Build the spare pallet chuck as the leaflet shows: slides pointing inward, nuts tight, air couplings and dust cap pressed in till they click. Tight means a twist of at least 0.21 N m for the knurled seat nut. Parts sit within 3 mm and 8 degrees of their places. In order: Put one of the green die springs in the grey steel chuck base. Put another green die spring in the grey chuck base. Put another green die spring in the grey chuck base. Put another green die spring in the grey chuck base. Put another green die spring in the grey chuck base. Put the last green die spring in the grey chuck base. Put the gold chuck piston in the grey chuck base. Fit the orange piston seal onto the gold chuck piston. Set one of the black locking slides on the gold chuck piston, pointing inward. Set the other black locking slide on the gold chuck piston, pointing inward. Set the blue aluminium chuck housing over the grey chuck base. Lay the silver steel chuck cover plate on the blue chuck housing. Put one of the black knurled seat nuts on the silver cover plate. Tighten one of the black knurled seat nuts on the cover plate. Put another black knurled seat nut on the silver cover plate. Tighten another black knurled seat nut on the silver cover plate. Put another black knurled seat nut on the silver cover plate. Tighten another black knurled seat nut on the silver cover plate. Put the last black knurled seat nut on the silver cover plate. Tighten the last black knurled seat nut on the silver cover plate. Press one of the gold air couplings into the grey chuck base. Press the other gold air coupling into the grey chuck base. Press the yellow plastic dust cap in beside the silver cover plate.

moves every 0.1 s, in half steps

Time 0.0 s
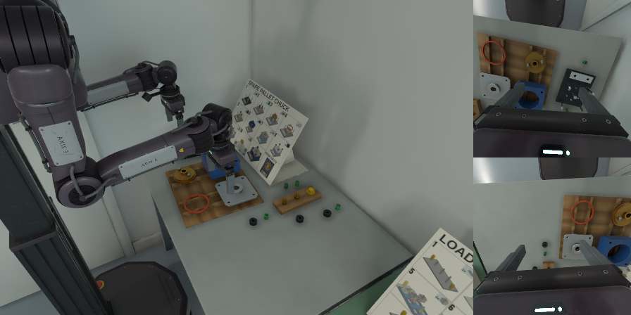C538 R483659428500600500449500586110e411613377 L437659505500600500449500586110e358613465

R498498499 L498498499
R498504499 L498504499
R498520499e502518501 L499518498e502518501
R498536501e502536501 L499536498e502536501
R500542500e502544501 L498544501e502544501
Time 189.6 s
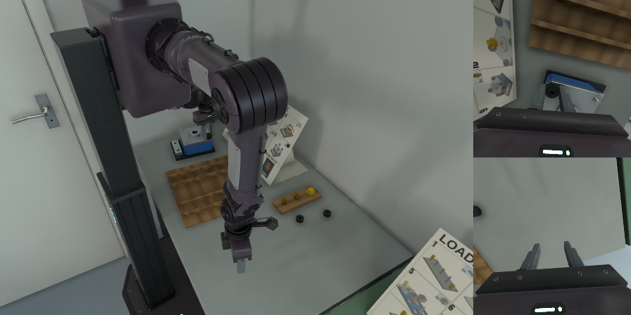C538 R497693381500600500518500402048e502552355 L464692538500600500414500449026e380631508

L498498501499604498500
L498498501500604500500
L498498501500604500500
L499498502499604498500
L498498501499604498500
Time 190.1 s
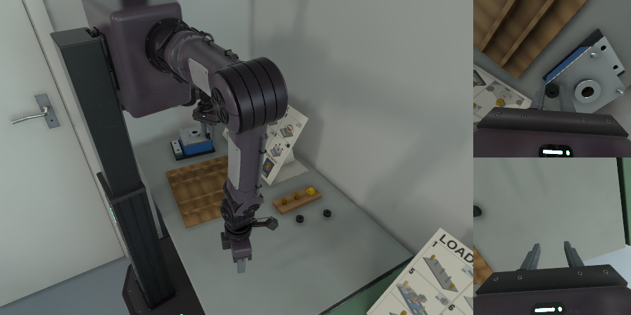C538 R497693381500600500518500402048e502552355 L464692538500600500416500554026e380631504

L498498501500604500500
L498498501500606500500
L498498501499604498500
L498498501499604498500
L498498501500606500500
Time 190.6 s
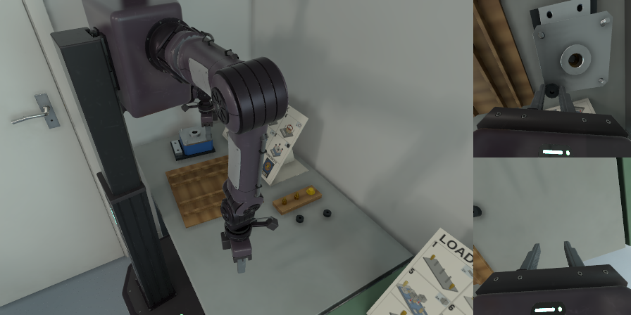C538 R497693381500600500518500402048e502552355 L464692538500600500502500600026e382631502

L498498501500604500500e524506495
L498498501499604498500
L498498501499604498500
L498498501502604499500
L498498501502606499500
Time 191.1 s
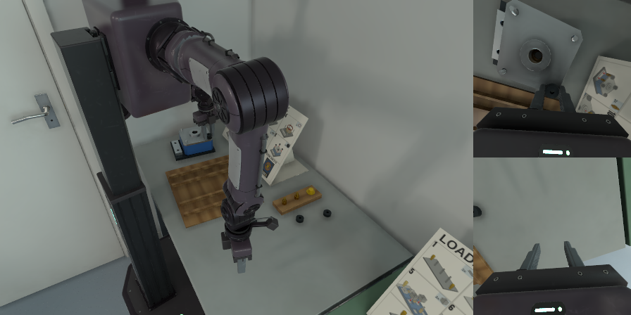C538 R497693381500600500518500402048e502552355 L464692538500600499580500560026e388632501

L498498501499604498500
L498498501499596498511
L498498501500560500500
L498498501500520500500e499500498
hold
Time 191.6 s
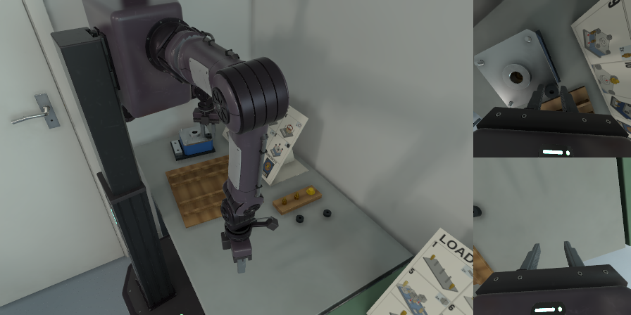C538 R497693381500600500518500402048e502552355 L464692538500600499599500487033e393633500

L496498501
hold
L498500501
hold
hold
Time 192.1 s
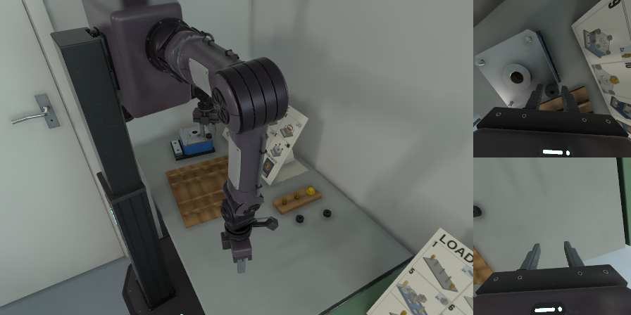C538 R497693381500600500518500402048e502552355 L464692538500600500599500487037e392633500

L498500501500456500500
L498500501500412500500
L496498501500400500500
L496498501500400500500
L498500501500398500500
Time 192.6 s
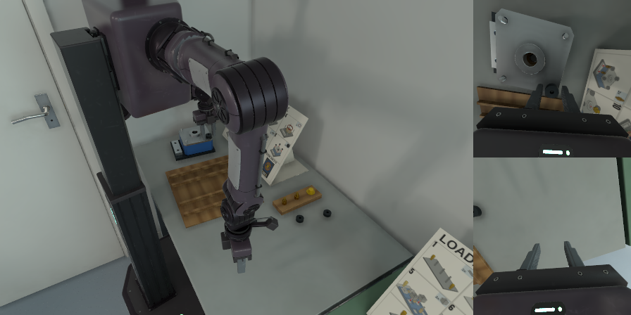C538 R497693381500600500518500402048e502552355 L463692538500600499583501556037e387632500

L498500501500398500500
L498498501500400500500
L498498499500400500500
L498500501502398499500
L498500501502400499500
